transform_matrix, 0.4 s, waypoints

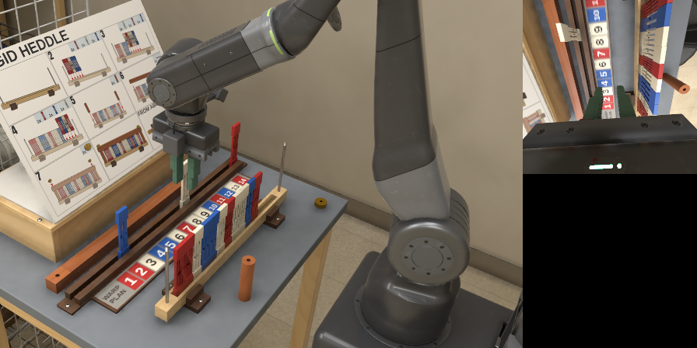R 491 39 167, 0 -1 -100, -100 1 0, 22. Base. Camera -11 744 801, 36 -73 -58, -86 -50 9
matrix: -0.007 -1.000 -0.004 0.491 -1.000 0.007 -0.005 0.039 0.005 0.004 -1.000 0.167; gripper: 0.022
base: 0.000 0.000 0.000

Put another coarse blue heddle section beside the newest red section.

matrix: -0.007 -1.000 -0.002 0.553 -1.000 0.007 0.000 0.129 0.000 0.002 -1.000 0.156
